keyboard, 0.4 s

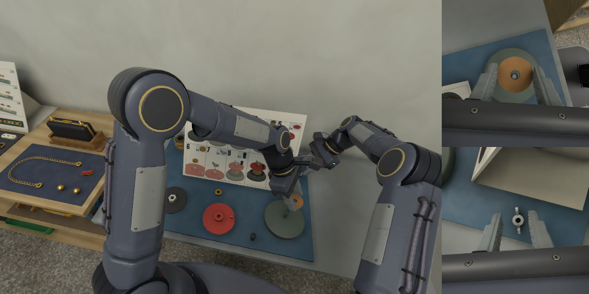R 322 660 476, -49 87 -7, -14 0 99, 34. L 218 562 293, 42 87 -27, -53 0 -85, 46. Base. Camera 728, 0 75 66, 100 0 0

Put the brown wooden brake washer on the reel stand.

L> a1 f7 w1 x10
